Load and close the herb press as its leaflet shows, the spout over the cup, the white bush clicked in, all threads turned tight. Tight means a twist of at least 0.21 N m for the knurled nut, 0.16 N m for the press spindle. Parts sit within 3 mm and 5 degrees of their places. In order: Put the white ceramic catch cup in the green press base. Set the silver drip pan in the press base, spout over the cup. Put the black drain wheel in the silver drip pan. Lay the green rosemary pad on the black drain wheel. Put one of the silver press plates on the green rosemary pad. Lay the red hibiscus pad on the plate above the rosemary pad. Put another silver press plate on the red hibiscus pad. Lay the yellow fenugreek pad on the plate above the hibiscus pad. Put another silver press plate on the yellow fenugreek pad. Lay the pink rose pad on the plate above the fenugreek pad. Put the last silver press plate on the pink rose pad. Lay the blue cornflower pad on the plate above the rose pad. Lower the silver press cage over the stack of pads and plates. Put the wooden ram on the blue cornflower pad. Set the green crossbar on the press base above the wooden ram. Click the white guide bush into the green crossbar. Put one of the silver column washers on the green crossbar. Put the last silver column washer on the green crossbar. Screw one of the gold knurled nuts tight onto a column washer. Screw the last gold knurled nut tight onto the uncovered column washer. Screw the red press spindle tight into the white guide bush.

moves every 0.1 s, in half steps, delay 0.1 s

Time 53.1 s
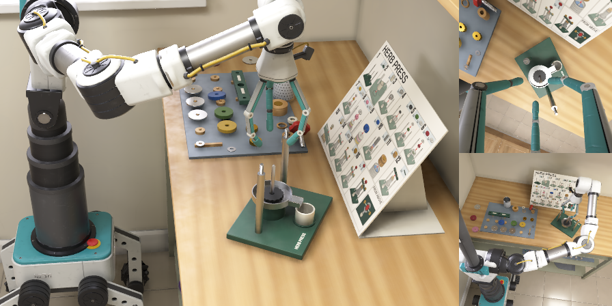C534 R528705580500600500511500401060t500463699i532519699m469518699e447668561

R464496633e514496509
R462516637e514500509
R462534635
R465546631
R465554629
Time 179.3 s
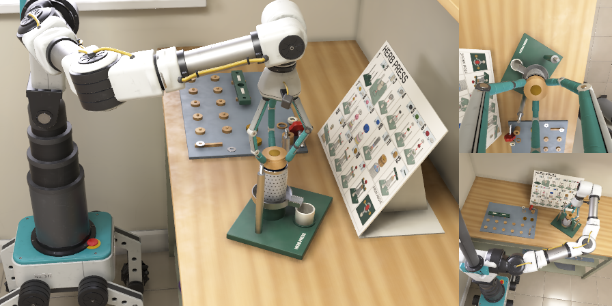C534 R530715573500600500409500540047t500471699i526515699m474515699e444664560

R496512504
R496512504t500509498i487493496m513492496
R498508502t500503499i495498499m505497499
R498504502t500499500i501500500m499500500
R498500502t500499500i501501500m499501500
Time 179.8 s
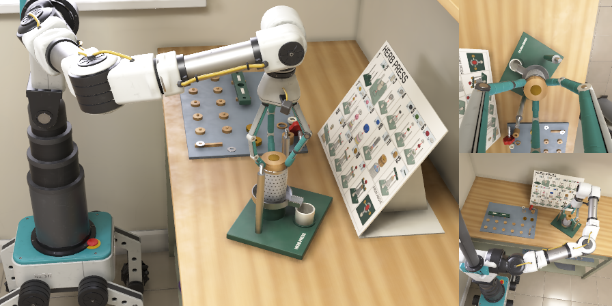C534 R530718573499600500409499540048t500470699i526516699m473516699e444665560

Rt500498500i502501500m499501500
Rt500498500i502501500m498501500
Rt500496500i503502500m497502500
hold
Ri502501500m498501500
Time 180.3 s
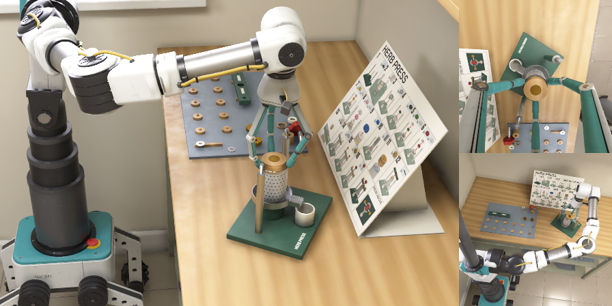C534 R530718573500600500409500540057t500465699i530518699m469518700e444665559

R498484502t500499501
R498460502t500499501
R498432512500498498500
R493410532500494500500
R489416562500490500500e515468517
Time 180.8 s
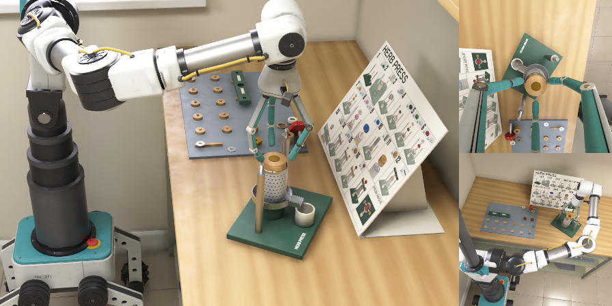C534 R530712574500600500408500540059t500464700i531518699m469518700e444664560

R486440596500488500500e517470517
R483472623498486500500
R480492637500486500500
R480506641500486500500
R480518639500486500500
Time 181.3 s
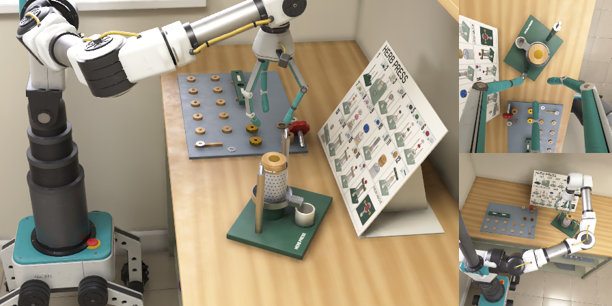C534 R528703595500600500405501532059t500464700i531518699m469518700e448658563

R478528639502486500500e533494523
R480536637502486500500
R478540635502488502500
R480544635502488502500
R480544635502486500500
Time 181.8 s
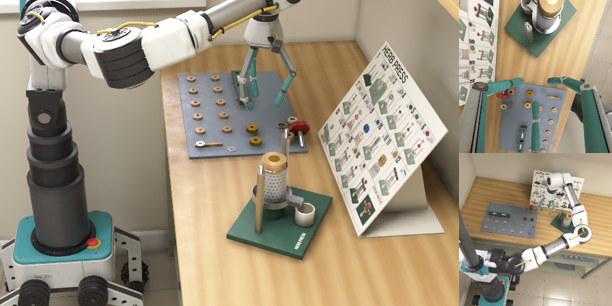C534 R524710623500600499403500523059t500464700i531518699m469518700e455656569

R480544635502486500500e550496544
R480544635502486500500e552496548
R480544635500486500500e556492556
R480544635500486500500
R480544635500486500500
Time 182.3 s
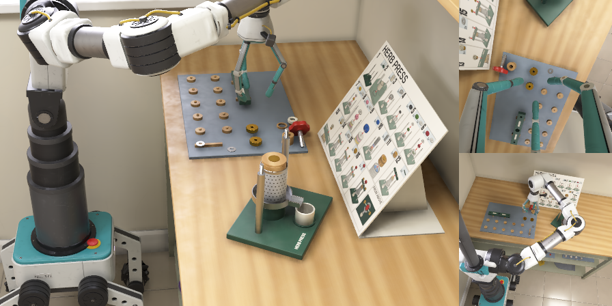C534 R521719650500600499401500513059t500464700i531518699m469518700e466655579

R480544635502488500500
R480544633502488500500
R480544633502488500500e556504586
R480542635502486498500
R480544635502486498500
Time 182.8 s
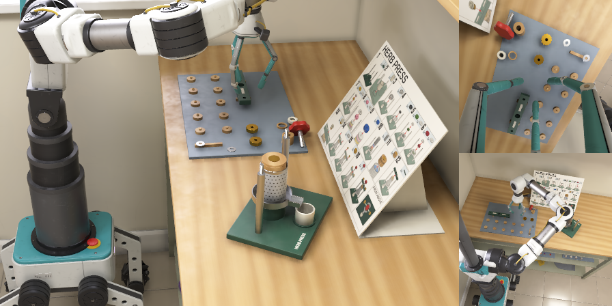C534 R518729677500600499400500504059t500464700i531518699m469518700e479655595

R480544635502486500500
R481542631500486500500
R481542627500486500500
R483536613502486498500
R486530592502488498500
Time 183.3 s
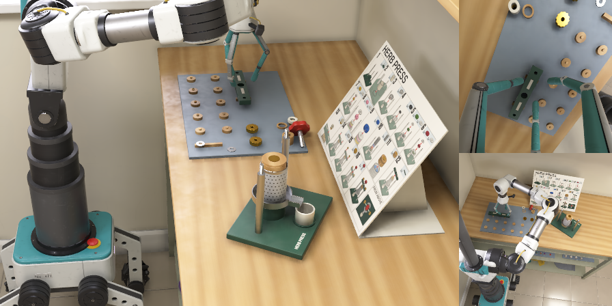C534 R514739706500600499400499493059t500464700i531518699m469518700e491657621

R489518564502490498500
R493510536
hold
R496500506500498500500
R498498502
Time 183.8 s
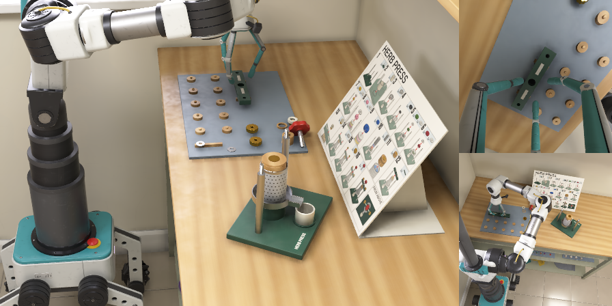C534 R514742714500600500401500488059t500464700i531518699m469518700e493659628

hold
hold
R498518500
R498536502e504518502
R498548502e504520500
R500546502
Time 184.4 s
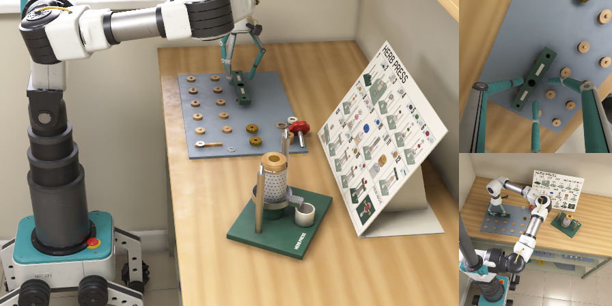C534 R514745714500600500401500488059t500464700i531518699m469518700e494661628

R498534502
R498518502500498500500t500503500i498498500m502498500
R498504502500500500500t500506500i496497500m504497500
hold
R498498502500502500500t500506500i496498500m505498500
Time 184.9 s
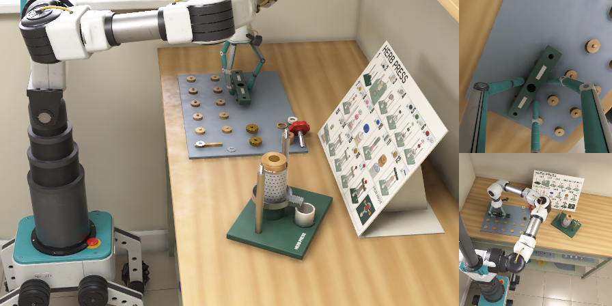C534 R514751714500600500401500488054t500467700i529517699m470517700e494663629

Rt500501500i496498500m505498500
Ri496498500m504498500
Ri496498500m504497500
Ri496498500m504497500
Ri496498500m504497500
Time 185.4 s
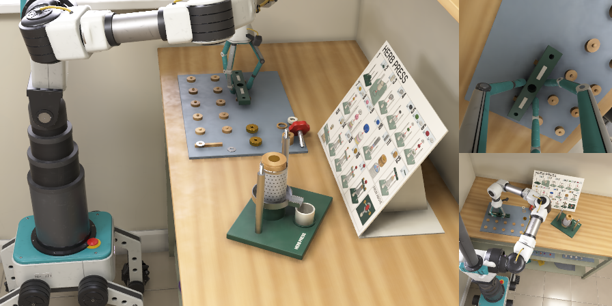C534 R514751714500600500401500488043t500469700i523513699m477513699e494663629

Ri496497500m500499500
Ri496497500
Ri496497500m499500500
Ri495497500
Ri495496500
Ri495496500
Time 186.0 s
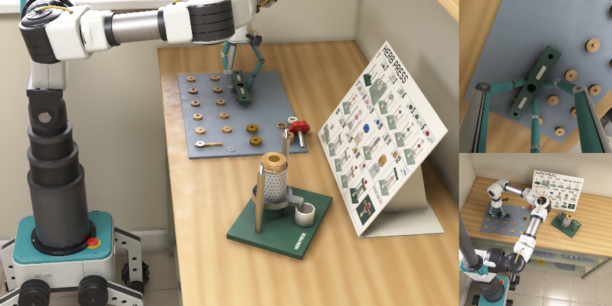C534 R514751714500600500401500488038t500469700i517511700m478512700e494663629

Ri494495500
Ri494495499
Rt500509498i490493496m510495497
Rt500518495i482488491m519489493
Rt500525493i476483488m526485490
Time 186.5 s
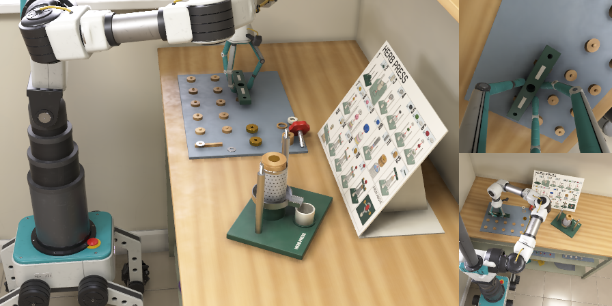C534 R514751714500600500401500488031t500469700i511510700m483510698e494663629

Rt500524493i482482490m516487493
Rt500525492i488480492m509486495
Rt500523494i490479493m506485496
Ri491478493m505484496
R498484502
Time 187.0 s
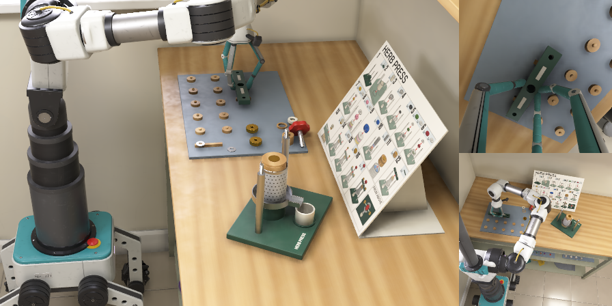C534 R514751714500600500401500488021t500470699i504509697m493509696e494663629

R498460502i493478493m505484496
R500432488500502500500t500525493i494478493
R502410462500506498500i496478494m505485496
R503406426500510498500
R508418396500514500500i497477494m504485497
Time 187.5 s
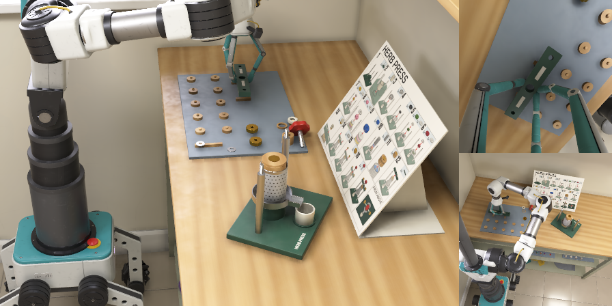C534 R514741711500600500400500490021t500468700i503507697m491507696e492657623

R509432376500514500500i498477494m503485497
R512442366500514500500
R512444362500514500500i497478494m501485496e445484386
R510444362498514500500
R510444362498514500500
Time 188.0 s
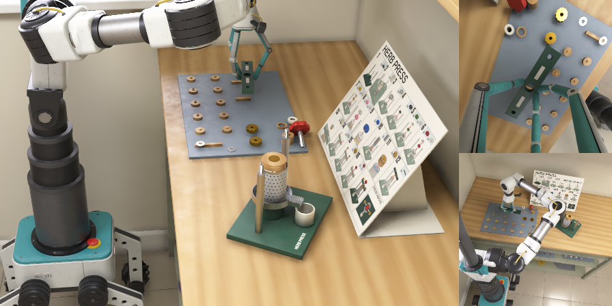C534 R516729688500600501400500499021t500468700i504506697m491506697e484654604

R510446364498514500500t500527492i498479494m501484496
R512444364500514500500
R512446364500514500500
R512444362498514500500e431504419
R510446362498514500500e435502431
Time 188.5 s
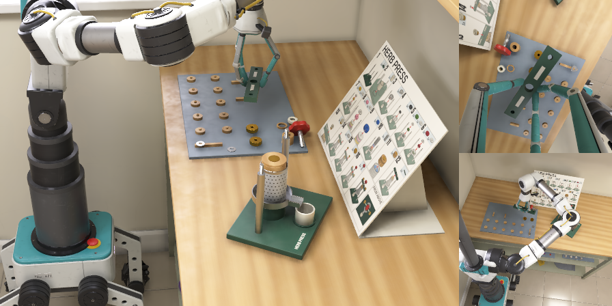C534 R519719659500600501400500509021t500467700i503506697m491505697e471654584

R510444362498514500500
R510446364498514500500
R512446364498516500500
R512448362498516500500
R512452360498514498500
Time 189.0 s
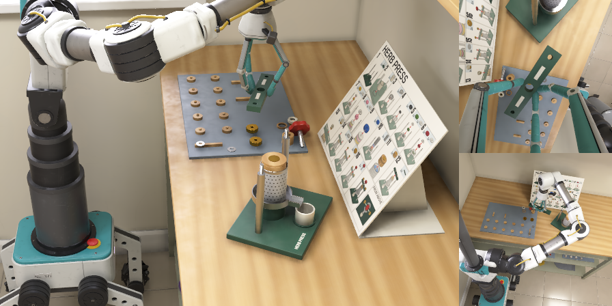C534 R522709631500600500402499519021t500467700i503506697m491505697e458655571

R510462358500514498500t500528492i499480496e452514462
R510474356500514500500e453512466
R510484356498514500500
R512490358498514500500
R512494362498514500500
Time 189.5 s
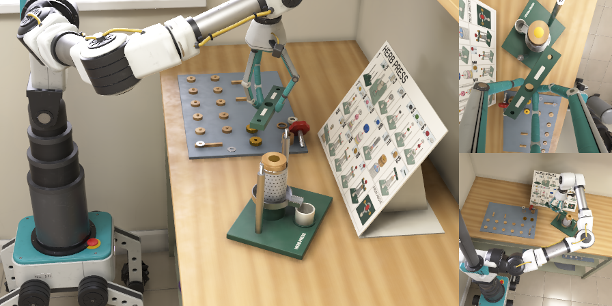C534 R525703601500600501404499529021t500467700i503506698m491505697e448658564

R509496374498514498500
R506496398498514498500
R503496428498512498500
R500496462
R499494486
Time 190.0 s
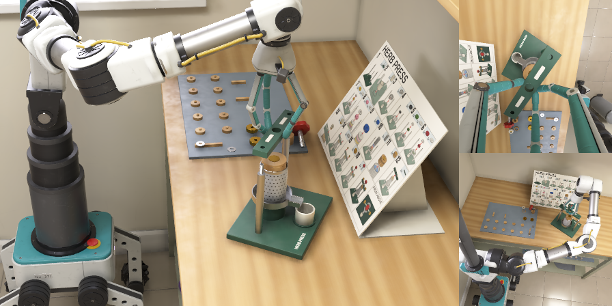C534 R527703577500600501408499538021t500467700i503506698m491505697e444660561

R498494498498502500500
hold
hold
hold
R494496504500498498500
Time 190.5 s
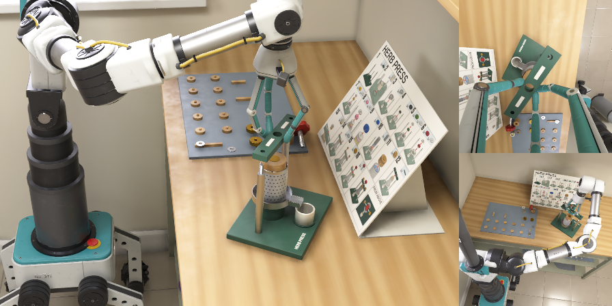C534 R527703574499600500408499540021t500467700i503506698m491505697e444660561

R490498502500496496500
R488502502500496494500
R490504502500496494500
R492506502500496494500
R496508504500494496500
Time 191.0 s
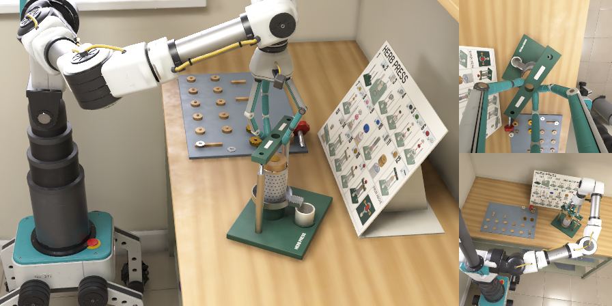C534 R526705574502600500408502538021t500467699i503506698m491505697e442662559

R496508504t500529492m501486497
R496508502
R496508502500498498500
R496508502
R496508504
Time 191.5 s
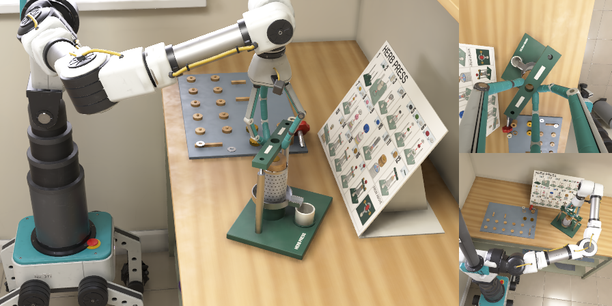C534 R526708574503600501407503536021t500467700i503506698m491505697e440664558

R498508504
R498508504
R498508502
R496508502
R496510502t500523494i496488496m503492498
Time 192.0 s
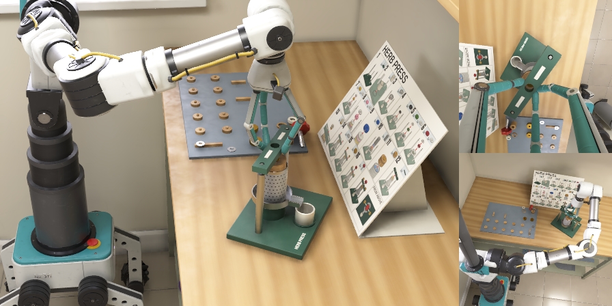C534 R526711574504600501407503535021t500467700i503506698m491505697e440665558

R496508502t500509498i500494499m500496499
Rt500499500i501500500m499500500
R496498504t500498500
Rt500498500i502500500m498500500
Rt500499500i503501500m497501500
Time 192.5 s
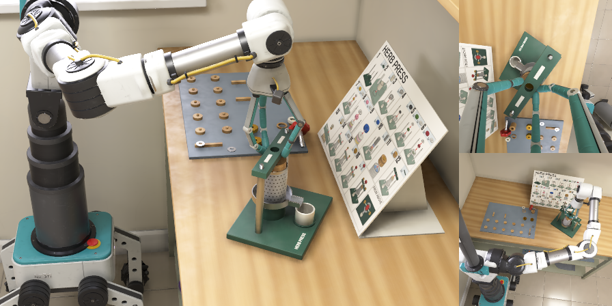C534 R526713574504600501407503536024t500464700i504507698m490506697e439666557

R498498502t500496500i507503500m493503500
Rt500490500i518508501m483510502
Rt500489500i524511501m481511502
Rt500494500i520509501
Rt500501500i512505501m493504501
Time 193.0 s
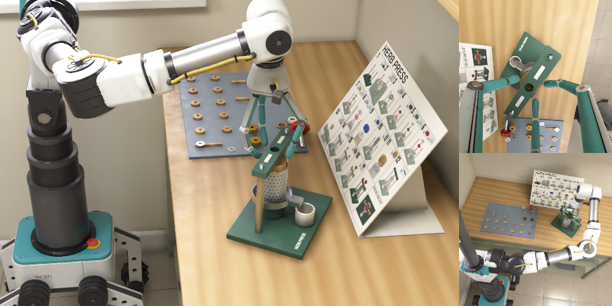C534 R526713574504600501407503536061t500453700i525517699m471517699e439666557

R498488502t500504500
R498466502t500504499i502500500
R500444512t500503500i496497500m504498500e512474510
R505432536498494500500t500508500i491494500m509495500
R511438567498488502500t500512500i490494500m510494500
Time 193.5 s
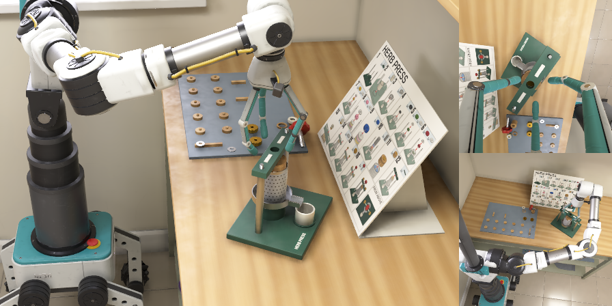C534 R526708575504600501407503535063t500458699i531518700m469518700e440664558

R520460599498484502500t500512500i495497500m504497500
R527484619500482502500t500506500
R529500631500482502500t500504499i492495498m508496498
R528510633500482500500t500501500i499499500m501500500
R528522633500482500500t500501500i499499500m501499500e558484544
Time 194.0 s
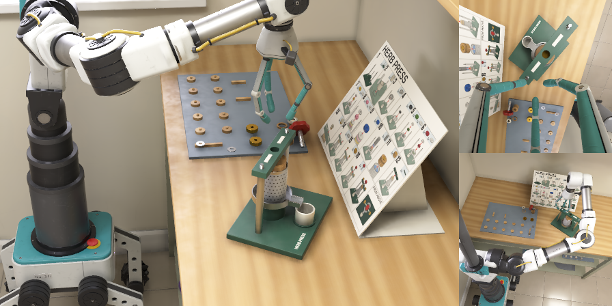C534 R532703598502600500403502523036t500472699i519511699m481511699e452657566

R527532631500482500500t500509498i491495497m509495497
R527544627500482500500t500503500i501501500m500500501
R527552625500482500500t500505499i495497499m506497499
R525556623500482502500t500498502i506504502m494503502
R525558623502482502500
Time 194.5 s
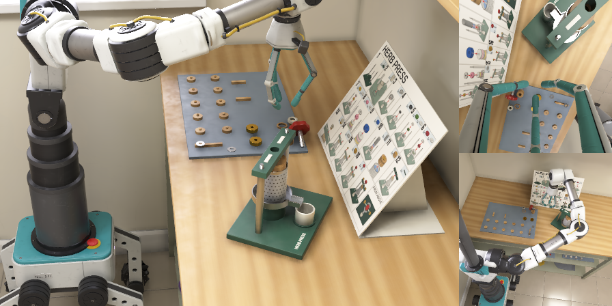C534 R538712624502600499401502511028t500477699i517510698m483510698e464655576

R525558623502482500500t500498501m495503501
R525560621502482500500e559508565
R527558621500482500500e561510571
R527558621500482500500e561514577
R527558623500482500500e561518583
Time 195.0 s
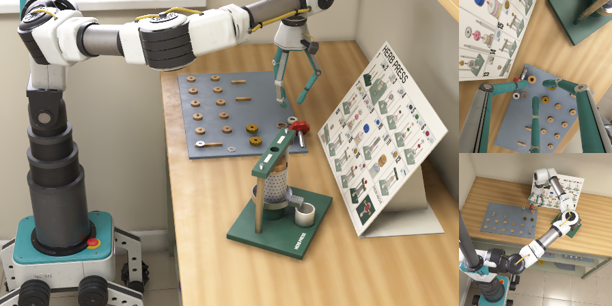C534 R544724648501600500400501498036t500475700i521512699m479512699e477657590

R525562617500482500500
R522566609500482500500
R516568589502484500500
R512564561502486500500
R505552534502490500500
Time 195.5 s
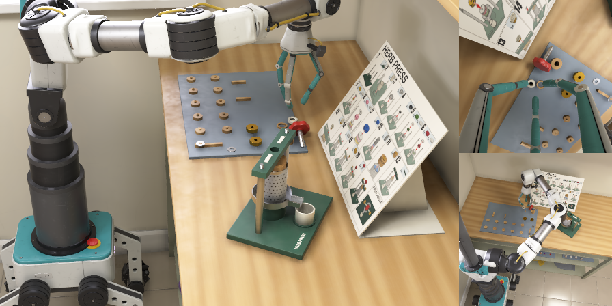C534 R549738669500600500401499486036t500475700i521512699m479512699e487662605

R501532514
hold
hold
hold
hold
R496518502
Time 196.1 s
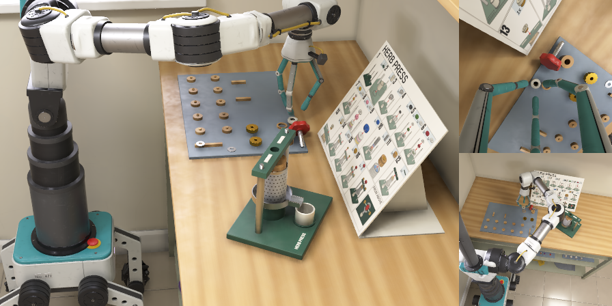C534 R550742670500600500401500483036t500475700i521512699m479512699e488664606

R496536502
R496548502
R498546500
R498530500500498498500
R496516502t500503500i498499500m502499500
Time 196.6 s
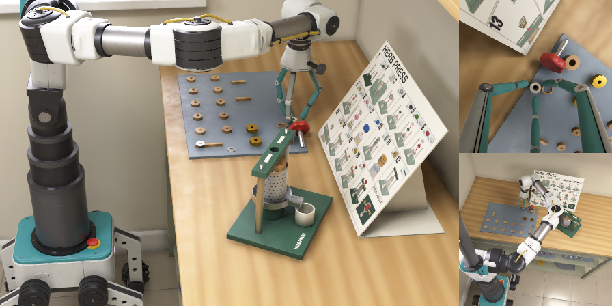C534 R550750670499600500401500483036t500475700i521512699m479512699e488668606

Rt500505500i496498500m504498500
Rt500505500
Rt500505500i496498500m504498500
R498496502500502500500t500505500i496498500m504497500
Rt500505500i496498500m504497500
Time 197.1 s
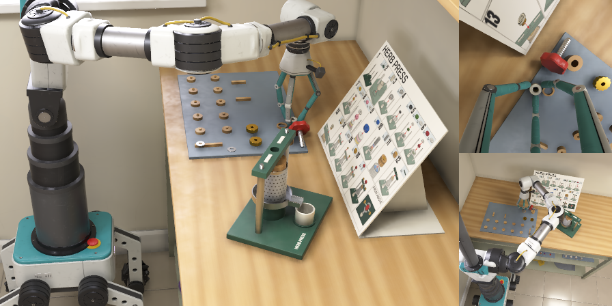C534 R549751670500600500402500483025t500482700i516510699m483510699e488669606

Rt500501500i500499500m501499500
Rt500505498i494496498m507496498
Rt500510496i487492495m514492495
R498484502t500514495i482490493m518490493
R498458502
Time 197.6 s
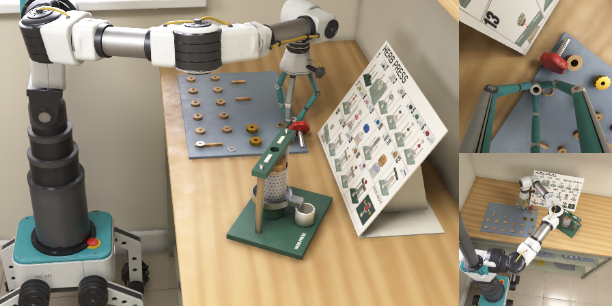C534 R549751670500600500401500483021t500484699i515509699m485509700e488669606

R496426492498502500500m516489493
R491402474498508500500i483490493
R486398443500516500500
R480408413500520500500
R475420389500520500500e451470422
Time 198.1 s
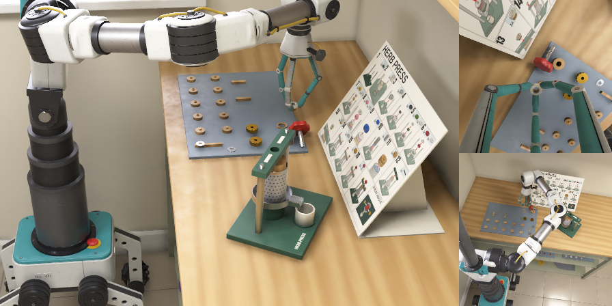C534 R549736665500600500401500489020t500485699i515509699m485509699e486663603

R473426377500520500500e441474418
R471430373500520502500
R471430371500520502500
R469432371498520502500
R471432371498520500500
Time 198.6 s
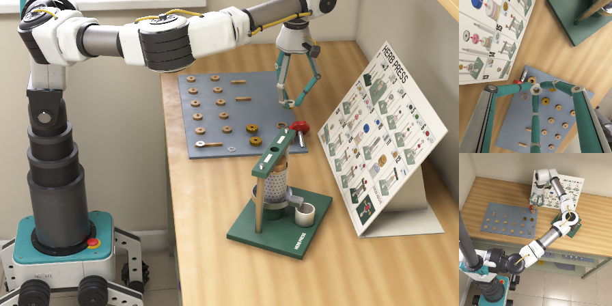C534 R543721639500600501400500503020t500485699i515509699m485509699e474657586

R471432373498520500500
R471432373500520500500t500512496m517491493
R471432373500520502500
R471434371498522502500e446492458
R469444369498522500500e448494460
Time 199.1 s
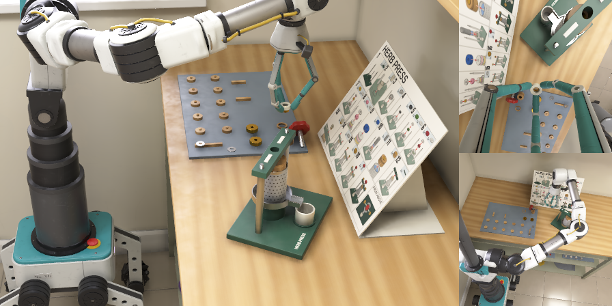C534 R538708613500600501401500517020t500485699i515509699m486509699e461656574

R470458365498520500500
R470476363498520500500
R470488365498520500500
R473496379500520500500
R476498403500520500500
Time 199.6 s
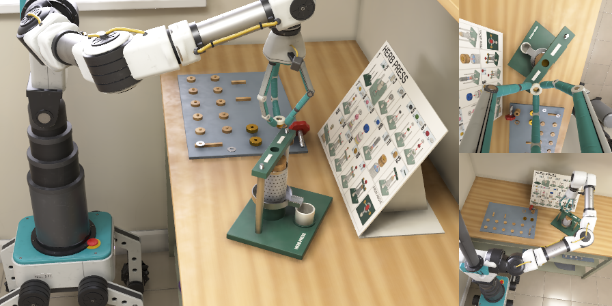C534 R532702585500600500405500532020t500485699i515509699m486509699e450657565

R483500433498518500500
R490500464i482491493m516489493
hold
hold
hold
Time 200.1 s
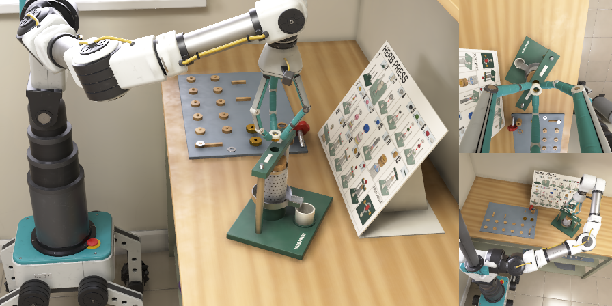C534 R530702573500600500408500540020t500485699i514509699m485509699e446659562

hold
R502508500505500514500
R506520498511500526500
R510530498515500533500
R508530498513500529500i484490494m518491493
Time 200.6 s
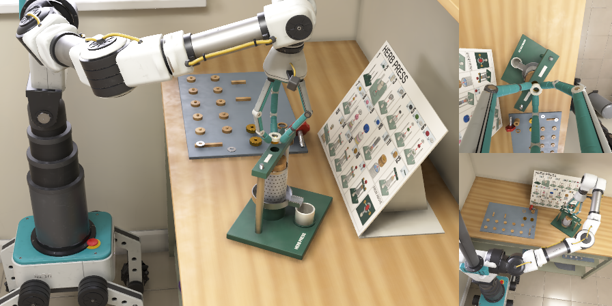C534 R530704573491600504409491540020t500485699i514509699m485509699e449658564

R502522500507500518500
R498512500
R498506502
R500502500
hold
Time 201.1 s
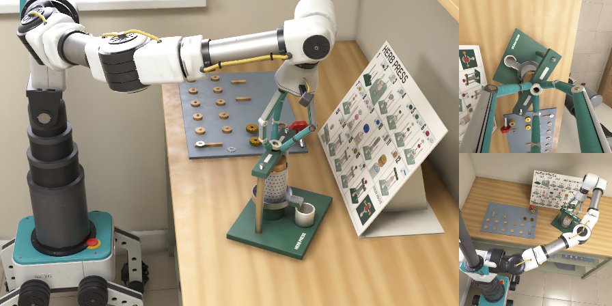C534 R530708573481598508410479539020t500485699i515509699m485510699e457659569

R502500500500500498500
R498500502496500490500
R492500504493500480500
R488498505489500474500
R486496507489500474500t500510497m517488493
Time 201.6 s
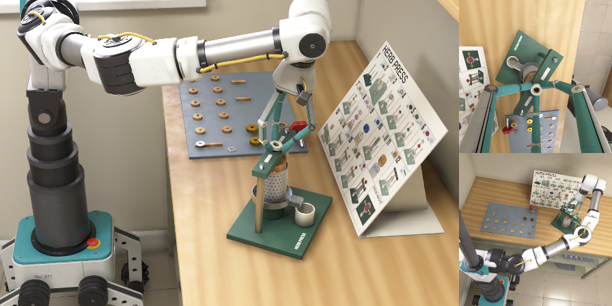C534 R531709573487599506409486540020t500485698i515509699m486510699e454659567

R488498507491500478500i482490493
R492498506493500484500
R494498504496500490500
hold
hold
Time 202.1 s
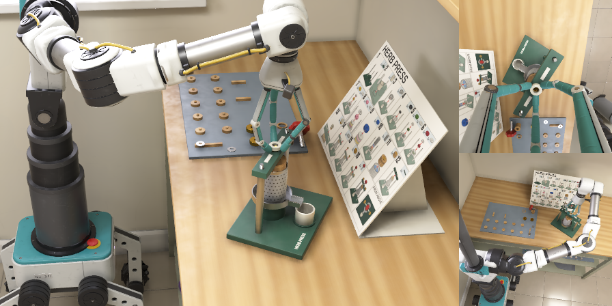C534 R530709573500600500408500540020t500485699i515509699m485509699e445662561

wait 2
Rt500506498i491495497m509495497
Rt500501500i500500501m500500501
Rt500499500i501500500m499500500
Rt500498500i501501500m499501500
Rt500498500i501501499m498501499
